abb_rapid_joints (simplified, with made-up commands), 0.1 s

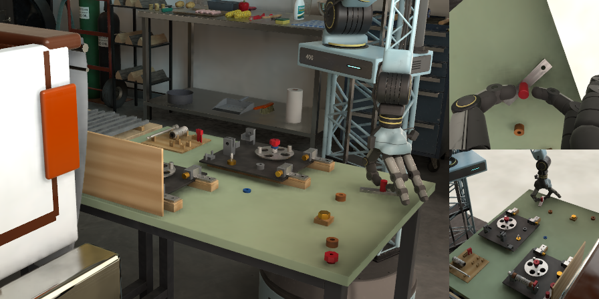R joints -64 50 -13 108 24 24 -44, 425 503 19, 0 0 -100, 21 98 0, 28, tips 0 -27 158, 30 125 157, 0 24 160, -30 124 157. Torso joints 571. Base. Camera 1804 1549 674, -59 -75 -32, -79 61 2
MoveAbsJ [-64.0,49.9,-12.6,108.5,24.1,24.4,-44.2], v10, fine, tool0;
g_MoveTo 27.6;
Set_thumb [0.0,-26.7,158.2];
Set_index [30.3,124.6,157.1];
Set_middle [0.0,24.2,159.9];
Set_ring [-30.3,124.5,156.8];
Set_torso [571.1];
Set_base [0.0,0.0,0.0];

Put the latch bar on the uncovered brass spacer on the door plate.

MoveAbsJ [-63.9,49.9,-12.6,108.4,24.1,24.3,-44.3], v20, fine, tool0;
g_MoveTo 19.5;
Set_thumb [0.0,-20.7,157.2];
Set_index [30.3,124.9,156.8];
Set_middle [0.0,19.2,159.9];
Set_ring [-30.3,124.4,157.0];
